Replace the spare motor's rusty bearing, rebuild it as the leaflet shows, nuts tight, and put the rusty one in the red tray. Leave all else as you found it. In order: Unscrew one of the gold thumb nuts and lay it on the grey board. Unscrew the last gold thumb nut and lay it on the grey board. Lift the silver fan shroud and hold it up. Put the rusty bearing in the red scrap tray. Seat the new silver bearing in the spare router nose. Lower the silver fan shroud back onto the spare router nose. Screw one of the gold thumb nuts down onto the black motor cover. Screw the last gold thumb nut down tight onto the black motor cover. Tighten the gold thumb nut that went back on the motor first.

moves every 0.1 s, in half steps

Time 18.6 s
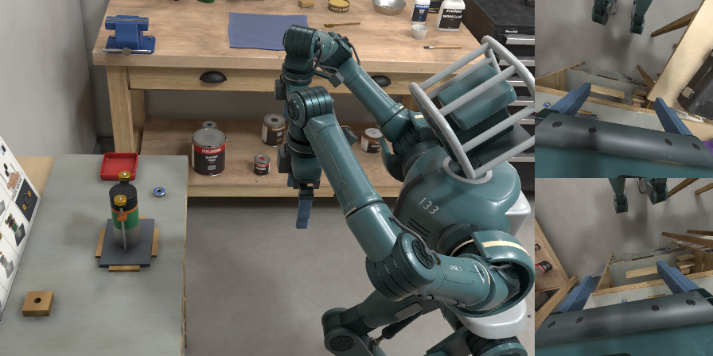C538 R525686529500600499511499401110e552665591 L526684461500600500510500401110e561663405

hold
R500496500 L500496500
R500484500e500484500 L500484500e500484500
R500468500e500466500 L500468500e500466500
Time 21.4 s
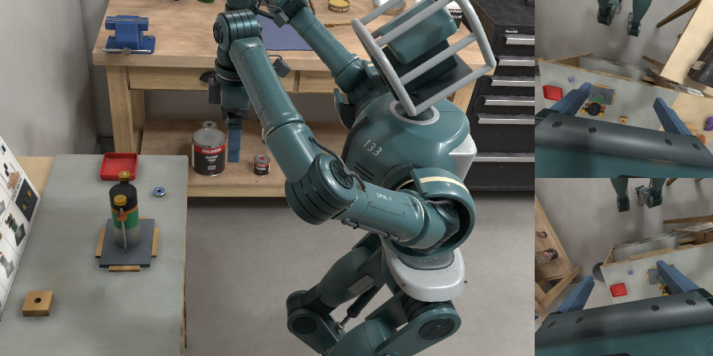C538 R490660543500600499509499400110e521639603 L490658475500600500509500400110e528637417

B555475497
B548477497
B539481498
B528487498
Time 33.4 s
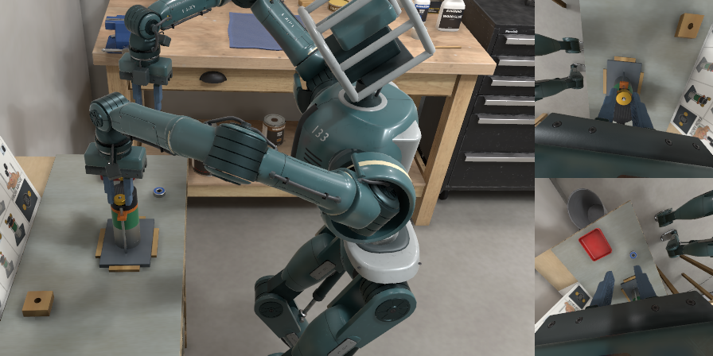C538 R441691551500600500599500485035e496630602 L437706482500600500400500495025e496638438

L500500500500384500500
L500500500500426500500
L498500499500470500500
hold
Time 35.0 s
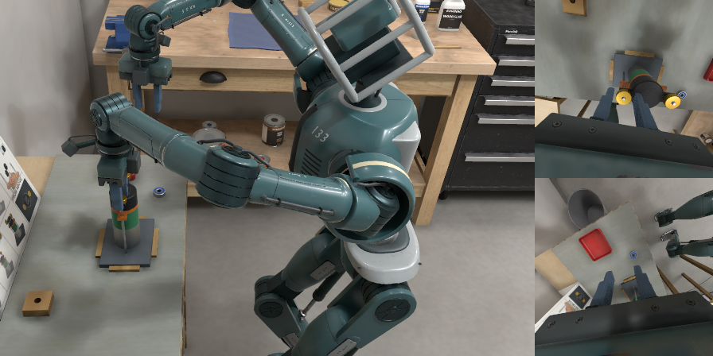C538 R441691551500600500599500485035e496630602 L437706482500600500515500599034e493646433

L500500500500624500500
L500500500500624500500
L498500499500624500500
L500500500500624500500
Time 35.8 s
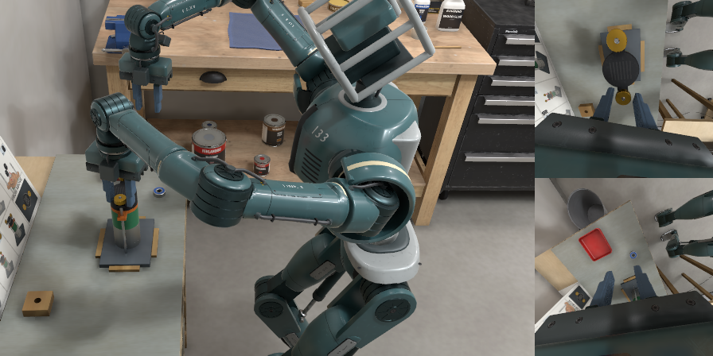C538 R441691551500600500599500485035e496630602 L437706482500600500594500465034e491653430

L500500500500624500500e496510499
L500500500500624500500
L500498500500624500500
L500500500500622500500
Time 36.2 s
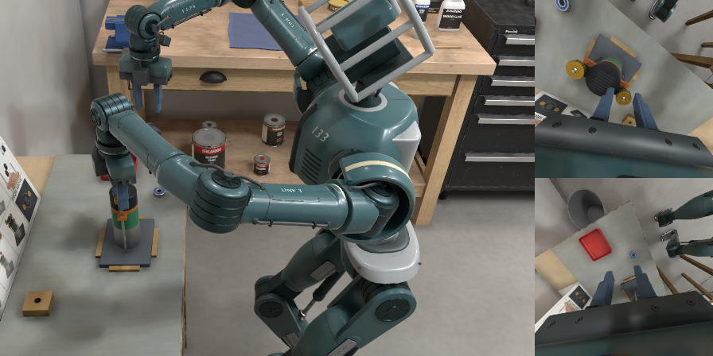C538 R441691551500600500599500485035e496630602 L437706482500600500543500410034e490656430

L499500502500622500500e497508500
L500500500499624502500
L500500500499608502487
L500502500498526499500
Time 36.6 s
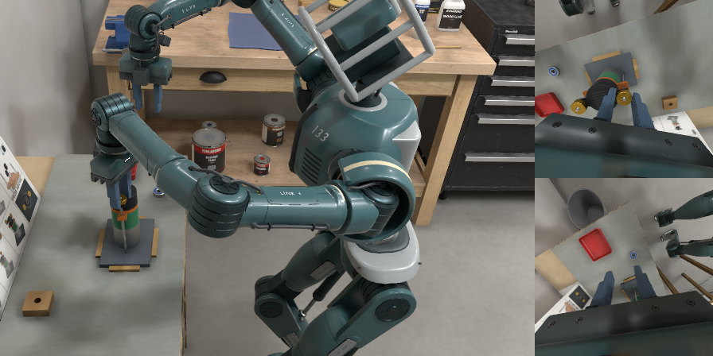C538 R441691551500600500599500485035e496630602 L437706482500600500457500410025e490658430

L500500500500436500500
L500500503500386500500
L499500502500376500500e505484504
L499500502500376500495
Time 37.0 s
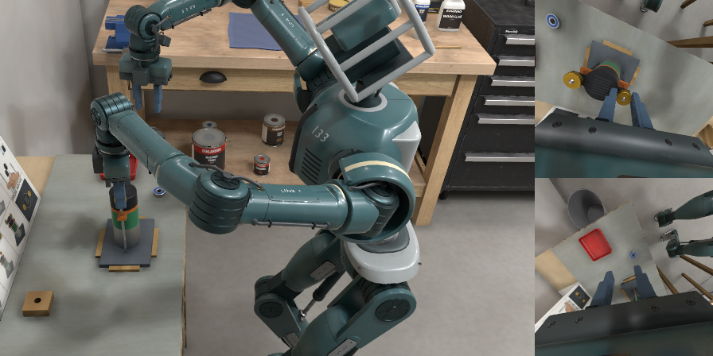C538 R441691551500600500599500485035e496630602 L437706482500600500532499405024e490656430

L500500500502376501500
L500500500502376501500
L500500500502376501500
L500500500500376500500e505482504
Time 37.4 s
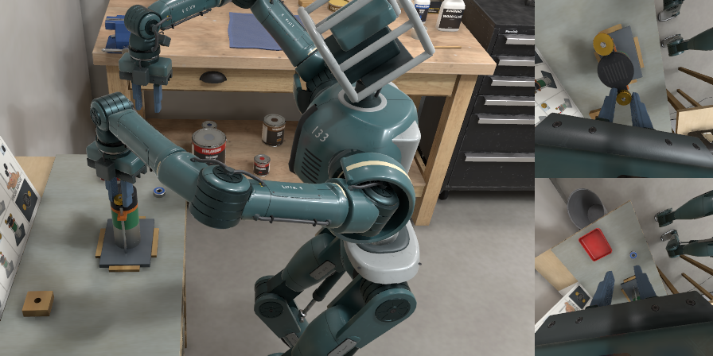C538 R441691551500600500599500485035e496630602 L437706482500600500594500465024e491654431

L500500500500376500500
L501500498500376500500
L501500498500376500500
L501500498500376500500e507482504
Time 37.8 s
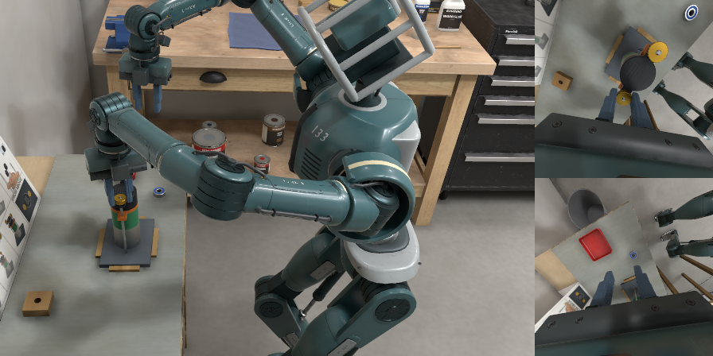C538 R441691551500600500599500485035e496630602 L437706482500600500586500551024e492651431

L501500498500376500500
L501500498500376500500
L503500500500376500500
L503500500500376500500e508478507
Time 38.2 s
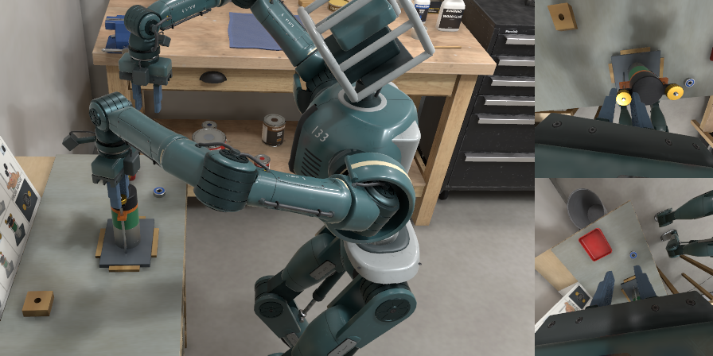C538 R441691551500600500599500485035e496630602 L437706482500600500515500599024e493647433

L503500500500376500500
L503500500500376500500
L503500500500376500500
L503500500500376500500e509476514
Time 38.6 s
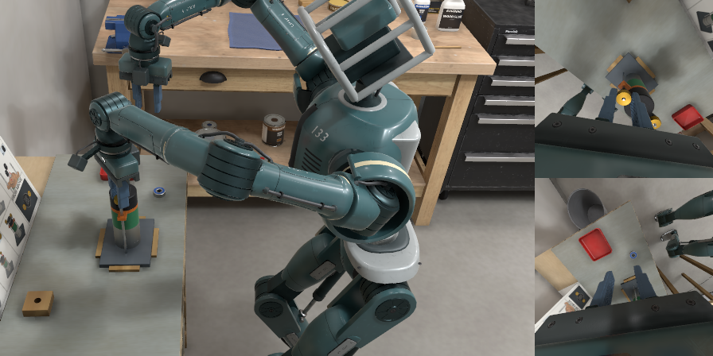C538 R441691551500600500599500485035e496630602 L437706482500600500433500574024e494643434

L503500500500376500500
L502500501500376500500
L502500501500378500500
L502500501502376501500
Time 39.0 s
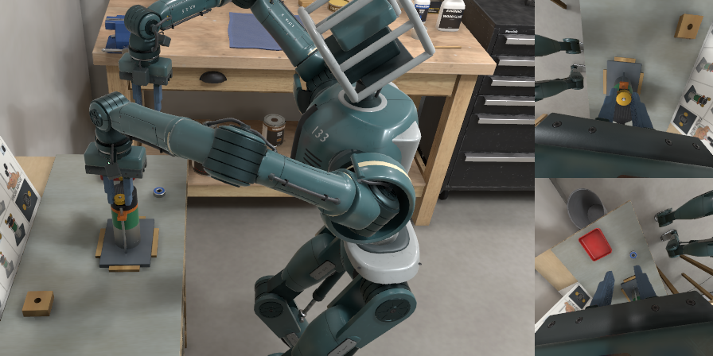C538 R441691551500600500599500485035e496630602 L437706482500600500400500495024e496638438

L500500500502384501500
L500500500500426500500
L500500500500470500500
hold
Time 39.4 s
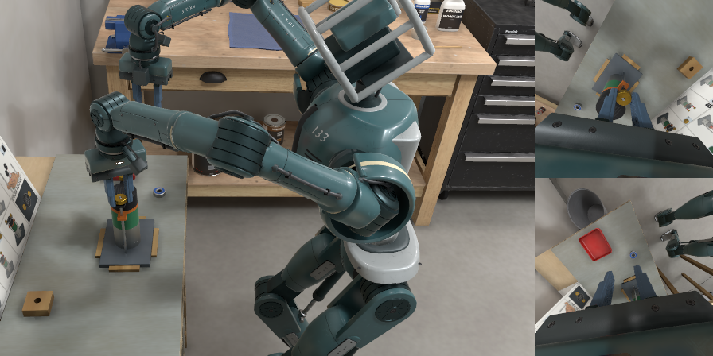C538 R441691551500600500599500485035e496630602 L437706482500600500412500453024e497636440

hold
L500500500500550500515
L500500500500600500509e494514489
L500500500500622500500
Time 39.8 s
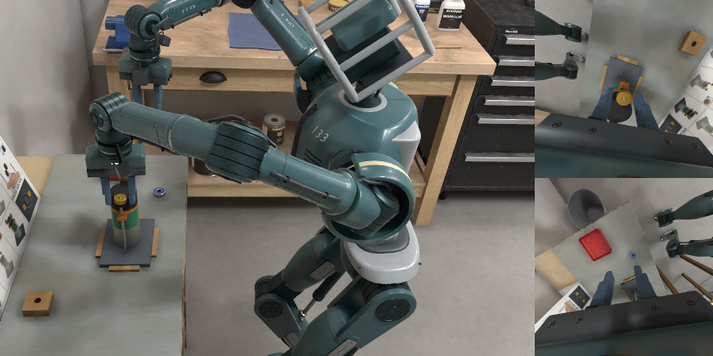C538 R441691551500600500599500485035e496630602 L437706482500600500400500495033e496637438

L500500500500622500500
L500502500500624500500
L500500500500624500500
L500500500499624502500
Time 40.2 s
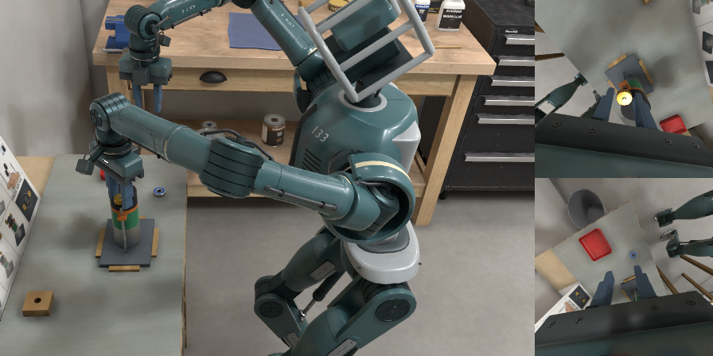C538 R441691551500600500599500485035e496630602 L437706482500600500433500574033e495642435

L500500500499624502500
L500500500500624500500e494514495
L499500502498624499500
L499500502500624500500
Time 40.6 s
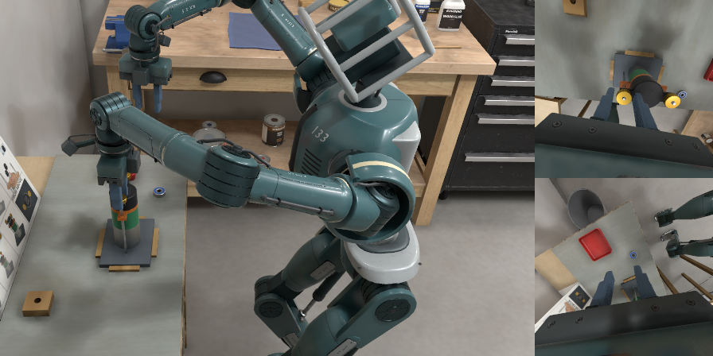C538 R441691551500600500599500485035e496630602 L437706482500600500515500599033e493646433

L502502501500624500500
L501500498500624500500
L500500500500624500500
L500500500500622500500e495512496
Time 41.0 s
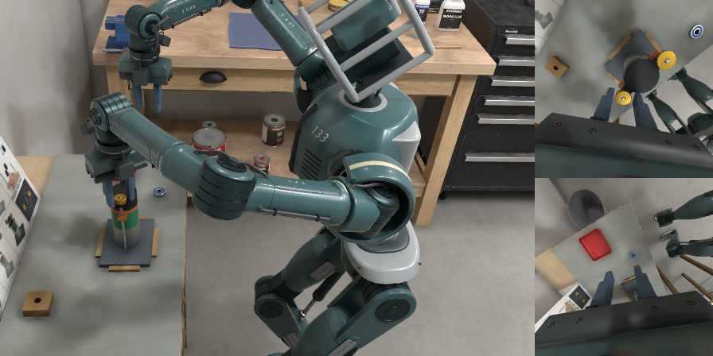C538 R441691551500600500599500485035e496630602 L437706482500600500586500551033e492650431

L500500500500622500500
L500500500500624500500
L500500500500624500500
L500500500500624500500
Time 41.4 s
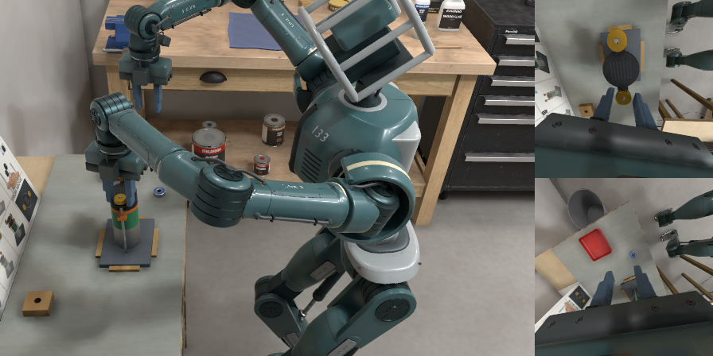C538 R441691551500600500599500485035e496630602 L437706482500600500594500466033e491653430

L500500500500624500500e497508500
L500502500499624502500
L499500502499624502500
L500500500498624499500
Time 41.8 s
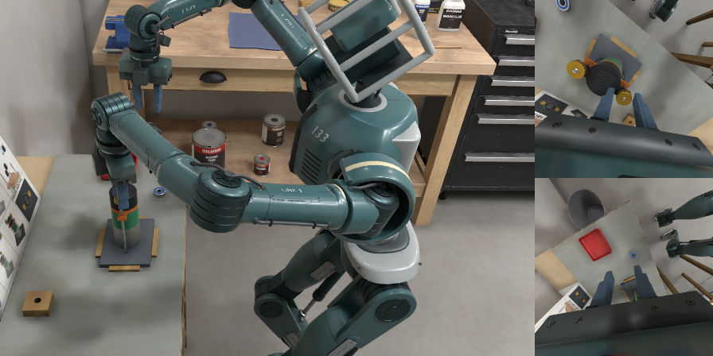C538 R441691551500600500599500485035e496630602 L437706482500600500533500405033e491656430

L500500500498624499500
L500500500500624500500
L500500500500606500487e498504499
L500500500500524500500
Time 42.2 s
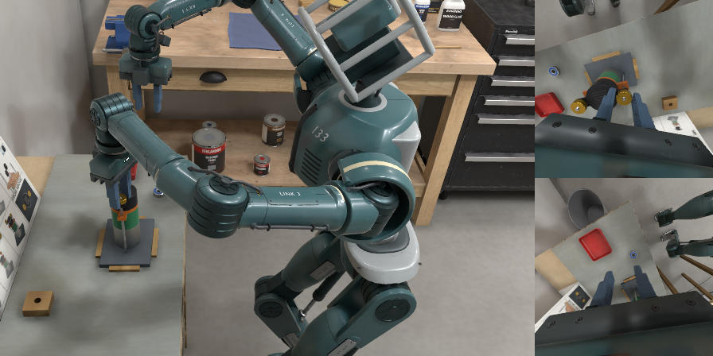C538 R441690551500600500599500485035e496630602 L437706482500600500461500408029e490658430

L500498500500436500500
L502498501500388500500
L502498501500376500500
L502498501500376500495
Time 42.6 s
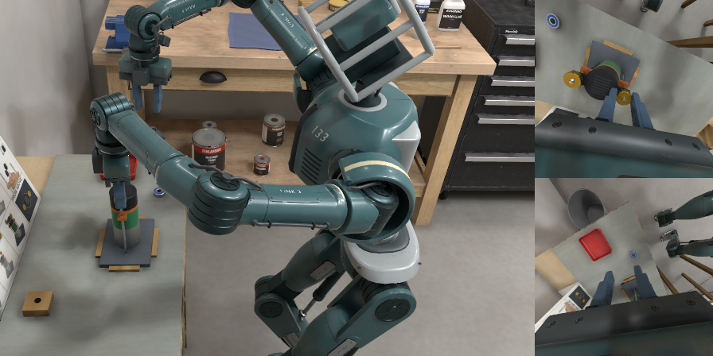C538 R441691551500600500599500485035e496630602 L437706482500600500533500405025e490657430

L500498500500376500500e505482504
L500498500500376500500
L500498500502376501500
L500500500502376501500
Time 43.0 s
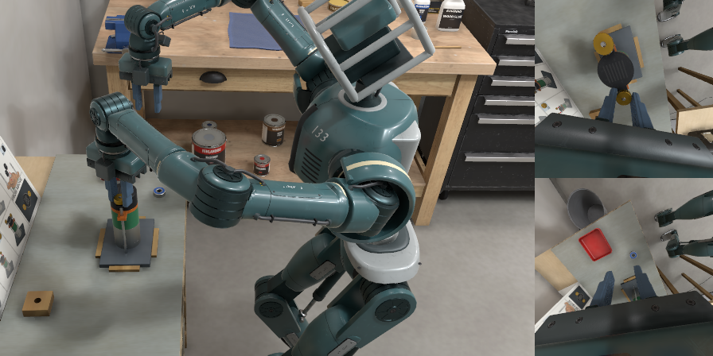C538 R441691551500600500599500485035e496630602 L437706482500600500594500465025e491654431

L500500500500376500500
L500500500500376500500e506480505
L500500500500376500500
L500500500500376500500
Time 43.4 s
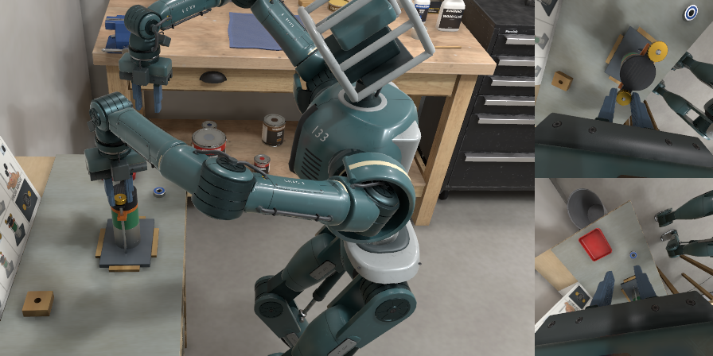C538 R441691551500600500599500485035e496630602 L437706482500600500586500551025e492650431

L501500498500376500500
L501500498500376500500
L503500500500376500500
L503500500500376500500e508478509
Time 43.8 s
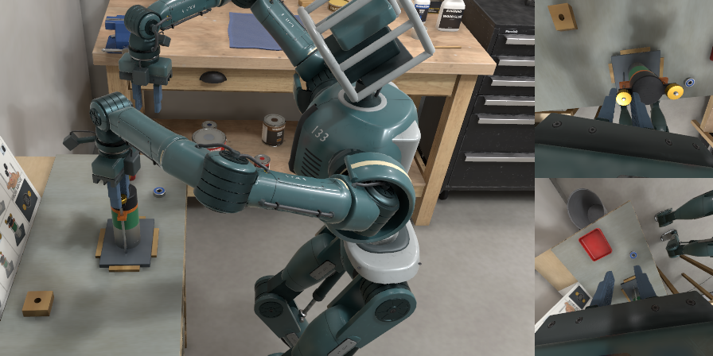C538 R441691551500600500599500485035e496630602 L437706482500600500515500599025e493648432

L503500500500376500500
L503500500500376500500
L501500498500376500500
L502500501500376500500
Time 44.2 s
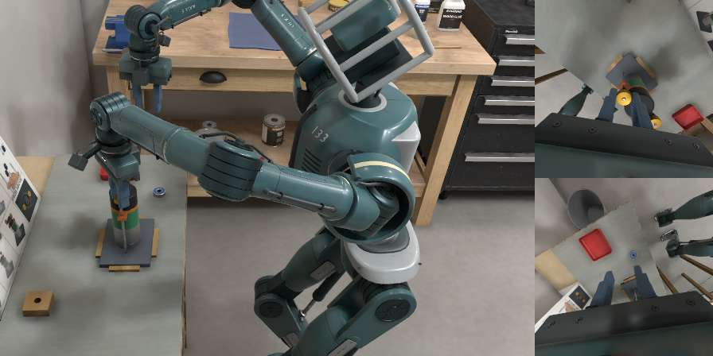C538 R441691551500600500599500485035e496630602 L437706482500600500433500574025e494643434

L500500500500376500500e509476514
L500500500502376501500
L500500500502376501500
L500500500502376501500
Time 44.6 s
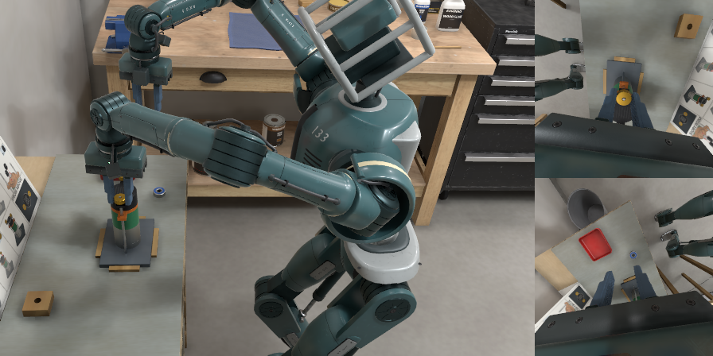C538 R441691551500600500599500485035e496630602 L437706482500600500400500495025e496639437

L500500500500384500500
L500500500500426500500
L500500500500470500500
hold
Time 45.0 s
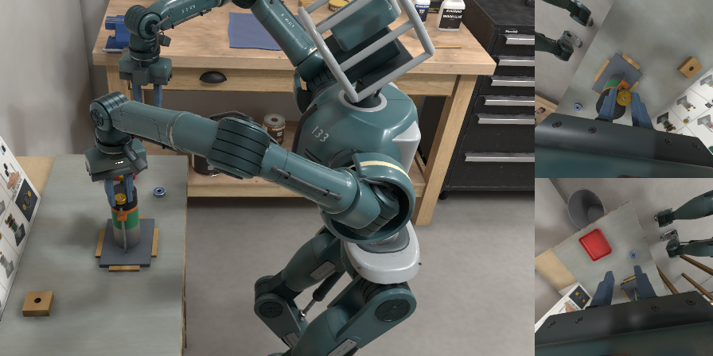C538 R441691551500600500599500485035e496630602 L437706482500600500412500452025e497636439

hold
L500500500500550500515
L500500500500600500509e495514488
L500500500500622500500
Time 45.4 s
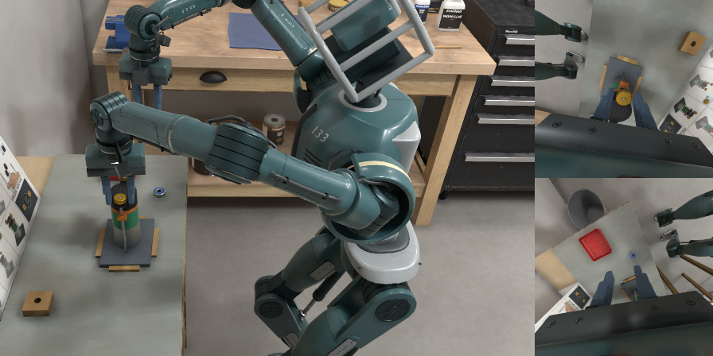C538 R441691551500600500599500485035e496630602 L437705482500600500400500495034e496638438

L500500500500624500500
L500500500500624500500
L500500500500624500500
L500500500498624499500
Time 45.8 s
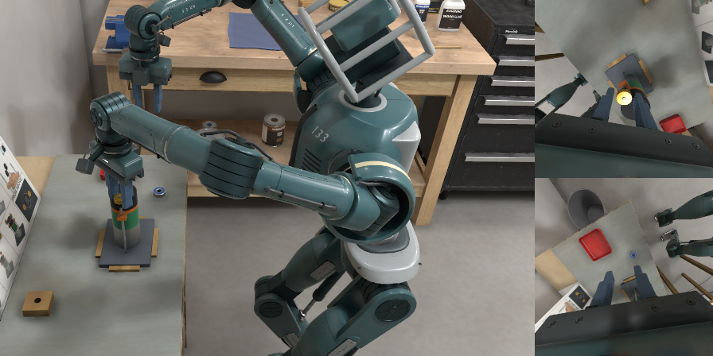C538 R441691551500600500599500485035e496630602 L437705482500600500425500566034e495642435

L500500500499624502500e494516492
L500500500500624500500
L500500500500624500500
L500500500500622500500
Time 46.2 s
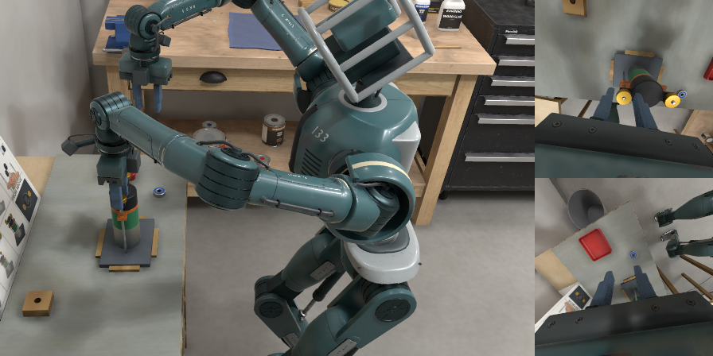C538 R441691551500600500599500485035e496630602 L437705482500600500504500600034e493647433

L500500500500622500500
L500500500500624500500e495512496
L500500500500624500500
L500500500500624500500
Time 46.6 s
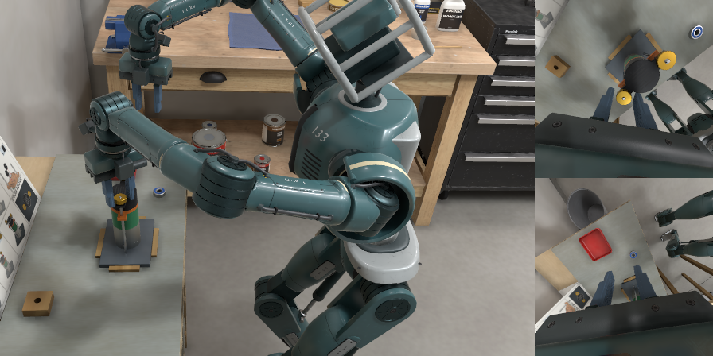C538 R441691551500600500599500485035e496630602 L437705482500600500586500551034e492650432

L502502501500624500500
L499500502500624500500
L500500500500624500500e497510497
L500500500500624500500
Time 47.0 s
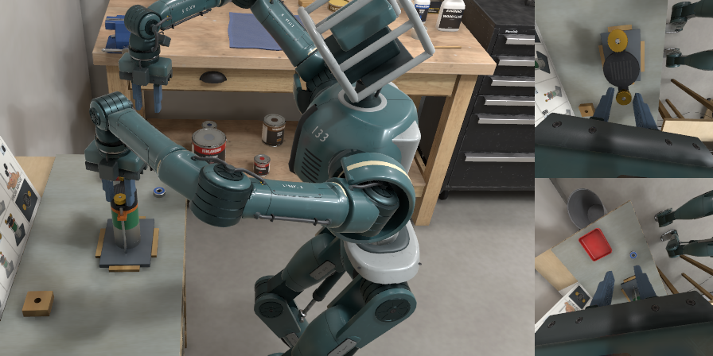C538 R441691551500600500599500485035e496630602 L437705482500600500597500476034e491653431

L500500500500624500500
L500500500500624500500
L500500500500624500500
L500500500499624502500
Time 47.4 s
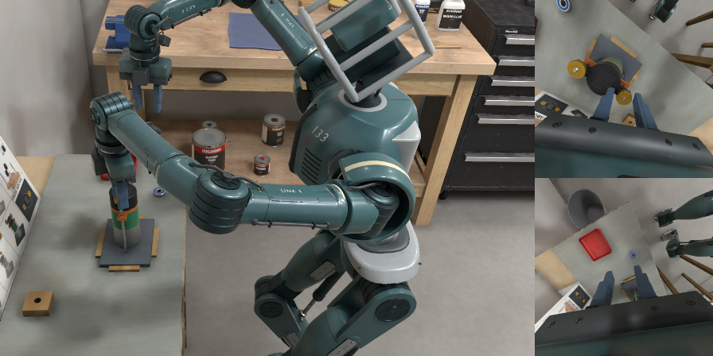C538 R441691551500600500599500485035e496630602 L437705482500600500532500405034e490656430

L500500500499622502500e497506500
L500500500500622500500
L500502500498608499487
L500502500500526500500
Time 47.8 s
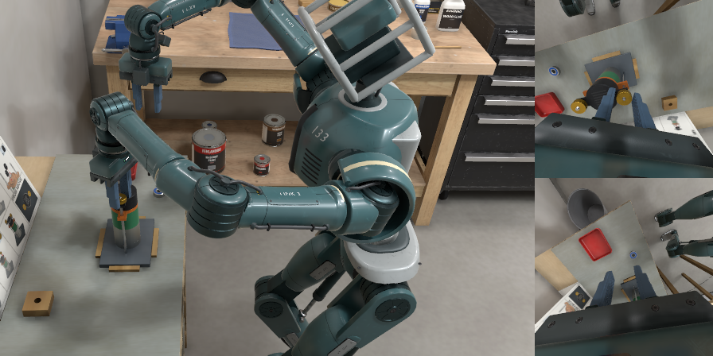C538 R441691551500600500599500485035e496630602 L437706482500600500457500410026e490658430

L500500500500436500500
L502498501500386500500e503486503
L502498501500376500500
L502498501500374500495
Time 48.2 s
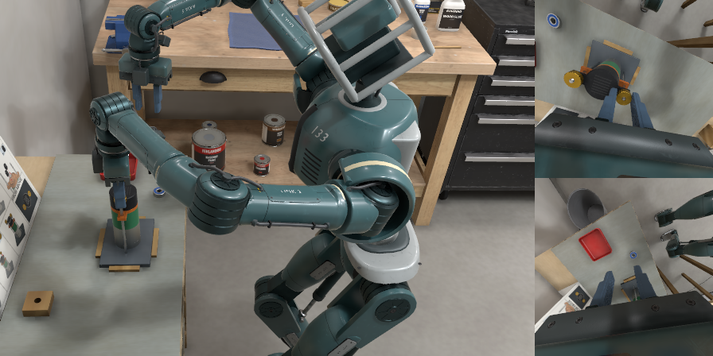C538 R441691551500600500599500485035e496630602 L437706482500600500533500406025e490657430

L502498501500376500500
L502498501500376500500e506482502
L502498501500376500500
L502500501502374501500
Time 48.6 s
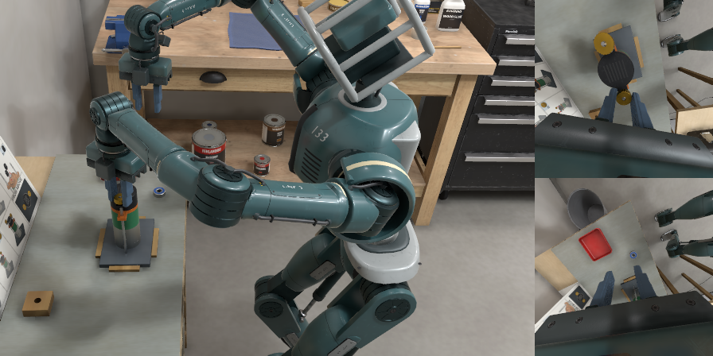C538 R441691551500600500599500485035e496630602 L437706482500600500594500466025e491654431

L502500501502376501500
L502500501500376500500
L502500501500376500500e506480505
L502500501500374500500
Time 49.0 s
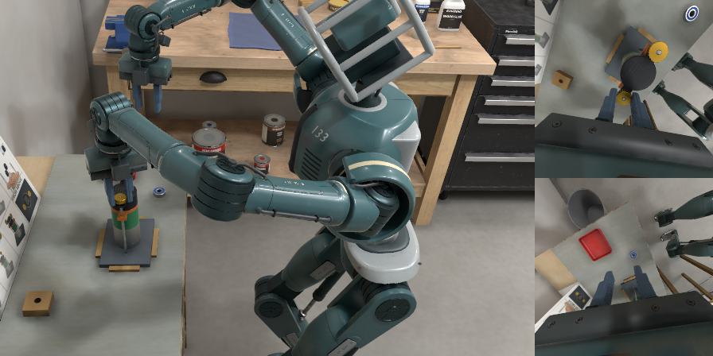C538 R441691551500600500599500485035e496630602 L437705482500600500586500552025e492651431

L500500500500376500500
L500500500500376500500
L500500500502376501500
L500500500502376501500e509476508
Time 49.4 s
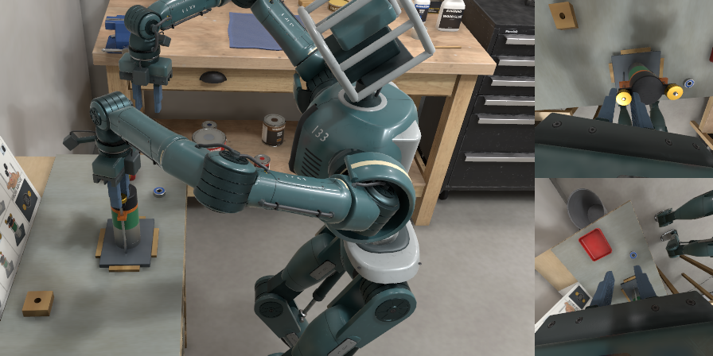C538 R441691551500600500599500485035e496630602 L437705482500600500514500599025e493648432

L501500498500376500500
L500500500500374500500
L500498500500382500500
L500496500500426500500
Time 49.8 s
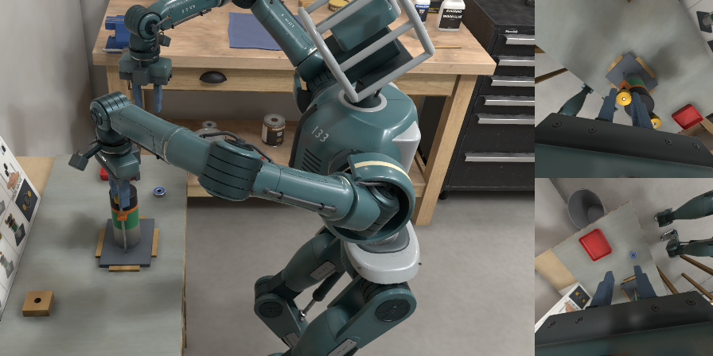C538 R441691551500600500599500485035e496630602 L437705482500600500435500576025e494643434

L500494500500470500500
L500494500
hold
hold
hold
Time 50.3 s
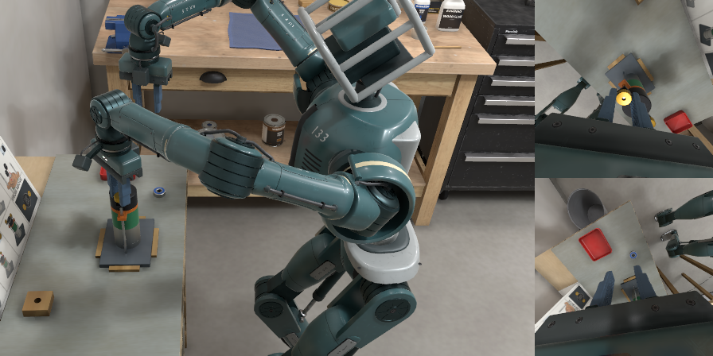C538 R441691551500600500599500485035e496630602 L437704482500600500431500572025e495642435

L500484500
L500466497500502500500
L498452490500506500500
L494454473500510500500
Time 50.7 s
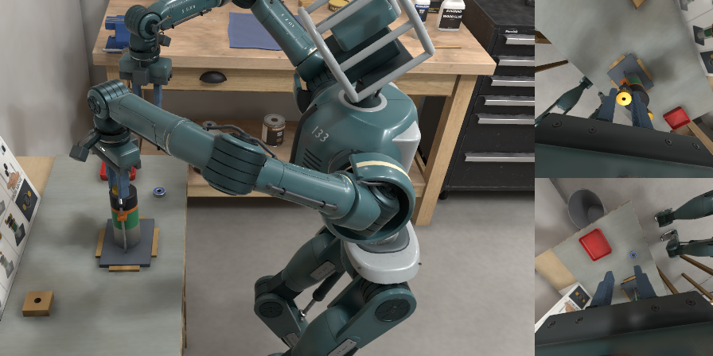C538 R441691551500600500599500485035e496630602 L437697481500600500433500574025e496641435

L486470443500522500500
L479490415500536500500
L476514399500544500500
R500500497 L474532403500546500500
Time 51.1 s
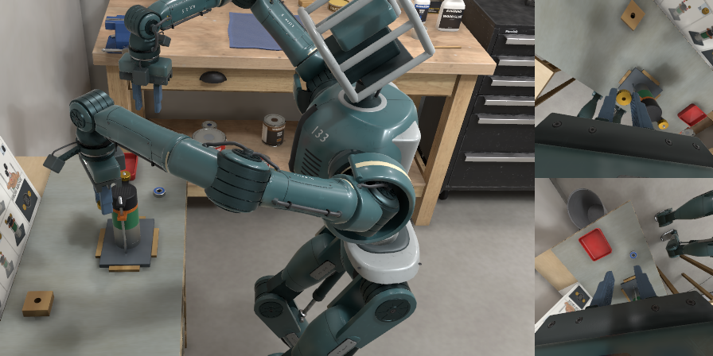C538 R441691551500600500599500485035e496630602 L433697463500600500454500589025e498643427

R499500486 L481564425498542499500
R496502468 L487588451500536500500e497538470
R492502442 L494606476499528502500
R491502423 L498610490499522502500
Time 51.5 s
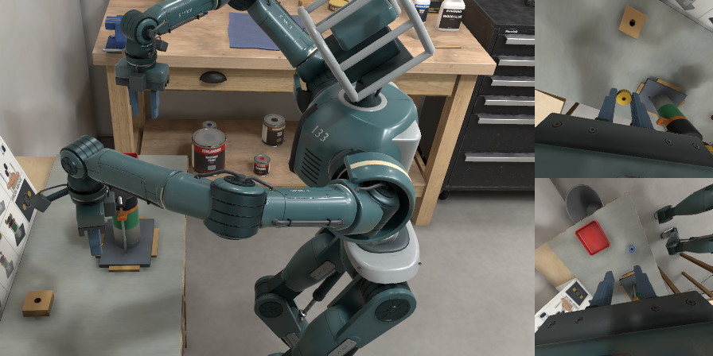C538 R440691544500600500599500485035e494630597 L430712454500600500475500597025e497651421

R490502409 L500614497500518500500
R487502403 L500610500502518501500
R486502397500500500500 L499598502500516500500
R488504399 L500580500500512500500
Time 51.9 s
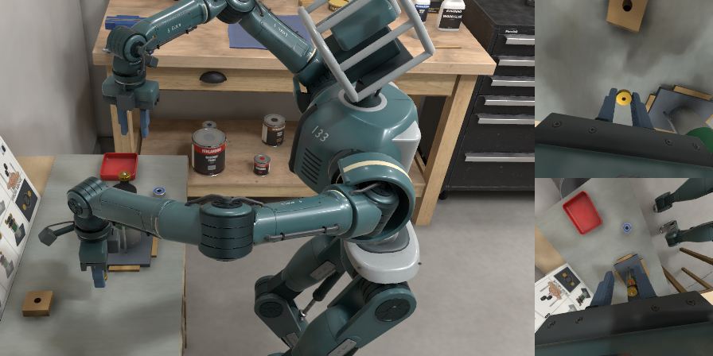C538 R437691522500600500599500485035e488631580 L430737454501600500489500599025e494661420

R488504402 L499556502500508500500
R490504409 L500538500
R492510427 L500526500
R495520451 L500522500
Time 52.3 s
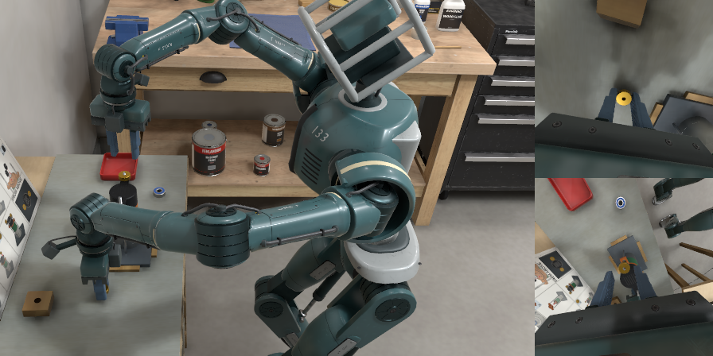C538 R436693504501600500599499485035e485637562 L430745454500600500491500600025e493666420

R496526475
R497528492
R499518502 L500500500
hold
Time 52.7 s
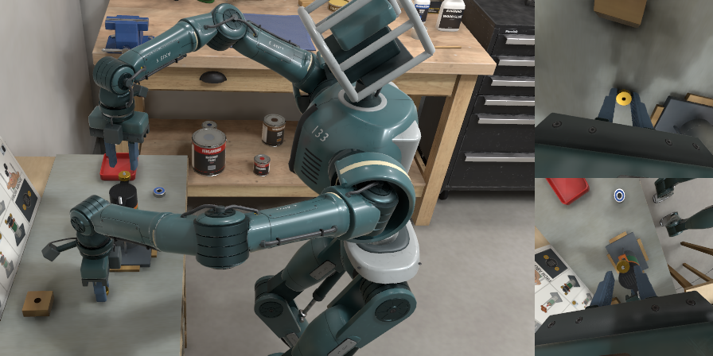C538 R435698503500600500599500485035e484639560 L430746454500600500491500600025e492667420

hold
hold
L500502500
L500504500
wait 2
R497514500500518500500 L500504500500502500514
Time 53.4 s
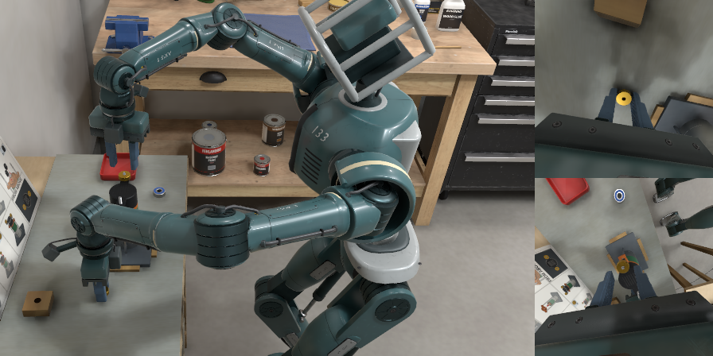C538 R435698503500600500599500484035e484639560 L430746454500600500491500600025e492667420

R497526500500534500500 L500500500500502500513
R499532502500536500500 L500484500
R499528502502528501500 L500466500502502501540
R499526502500516500500 L505456504513514503540
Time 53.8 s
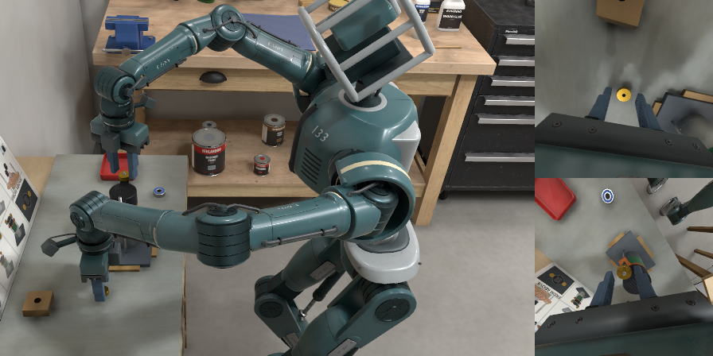C538 R435704503500600500593500462035e484640560 L430742454500600501494499600047e493666420

R500522500500506500479 L509456508526530504538e526488464
R500512500 L513464509536546508500
R500504500500492500500 L515474513540554512500
R498500499500452500500 L515480513542556518500
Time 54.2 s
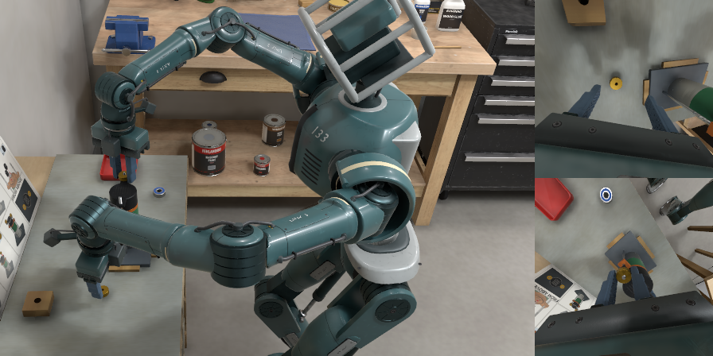C538 R435706503500600500594500466025e483641560 L433735457498596527527475593080e499666411

R500500500500406500500 L514482515544556523500
R500500500500380500500 L513482519544554528500
R500500500500376500500e492512509 L512486526545552531500
R500500500498376499500 L509488532542550537500
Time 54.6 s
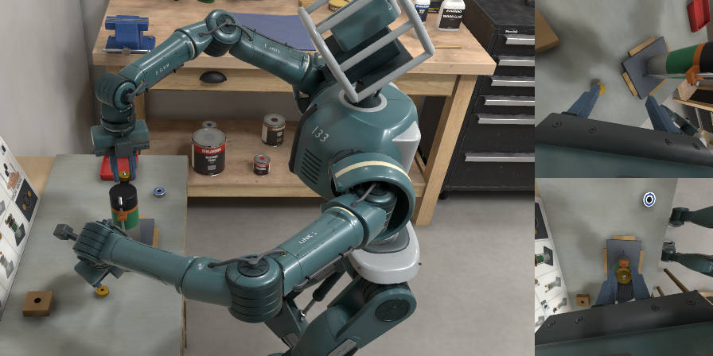C538 R435706503500600500589500546025e481644562 L436732461495582557565459564080e506675402

R500500500498376499500 L507492535542548540500
R500500500498376499500 L504496541541544544500
R500500500498376499500 L503500545541540547500
R500500500498376499500 L503502548542536550500
